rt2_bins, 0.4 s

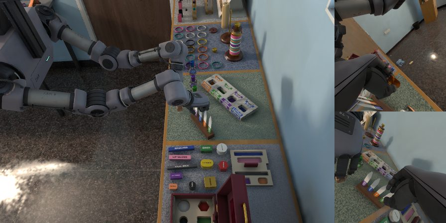R 722 -80 186, 2 2 -100, 76 65 3, 18, tips 15 30 124, 22 64 125, 5 63 125, -11 40 66, -27 38 59. L 601 27 150, -3 -14 -99, 21 97 -14, 11, tips 15 -32 124, 22 -62 126, 5 -55 126, -11 -53 122, -30 -54 110. Base. Camera 740 -824 1083, -13 63 -77, 99 7 -11

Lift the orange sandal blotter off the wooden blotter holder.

0 128 128 128 128 128 128 207 128 128 128 128 128 128 128 128 128 128 128 128 128 128 128 128 128 128 128 128 128 255 128 128 128 128 128 128 128 128 128 128 128 128 128 128 128 156 198 109
